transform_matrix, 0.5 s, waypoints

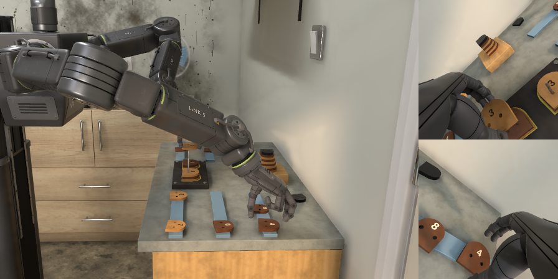R 609 -324 37, 0 0 -100, 99 -14 0, 62, tips 12 1 105, 20 75 105, 5 75 105, -8 34 55, -18 33 50. L 441 47 84, -1 1 -100, -100 0 1, 42, tips 13 -8 105, 20 -63 105, 5 -63 106, -9 -35 47, -18 -35 43. Base. Camera 439 -1103 423, 5 96 -27, 100 -4 2
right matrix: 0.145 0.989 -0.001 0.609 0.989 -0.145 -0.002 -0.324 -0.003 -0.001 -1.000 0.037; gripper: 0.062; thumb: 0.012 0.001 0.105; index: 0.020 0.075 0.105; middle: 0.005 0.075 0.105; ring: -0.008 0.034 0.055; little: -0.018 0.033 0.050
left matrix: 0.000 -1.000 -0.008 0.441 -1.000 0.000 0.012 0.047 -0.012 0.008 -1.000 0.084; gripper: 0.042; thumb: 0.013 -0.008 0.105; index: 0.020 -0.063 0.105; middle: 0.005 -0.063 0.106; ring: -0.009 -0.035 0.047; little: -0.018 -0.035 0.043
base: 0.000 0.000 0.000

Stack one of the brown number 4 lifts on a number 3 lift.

right matrix: 0.144 0.990 -0.001 0.610 0.990 -0.144 -0.002 -0.326 -0.002 -0.001 -1.000 0.015; gripper: 0.047; thumb: 0.012 0.007 0.105; index: 0.020 0.066 0.105; middle: 0.005 0.066 0.105; little: -0.017 0.033 0.050
left matrix: 0.000 -1.000 -0.003 0.442 -0.999 0.000 0.040 0.047 -0.040 0.003 -0.999 0.062; gripper: 0.028; thumb: 0.014 -0.021 0.104; index: 0.019 -0.057 0.104; middle: 0.005 -0.056 0.104; ring: -0.008 -0.035 0.047; little: -0.018 -0.035 0.042
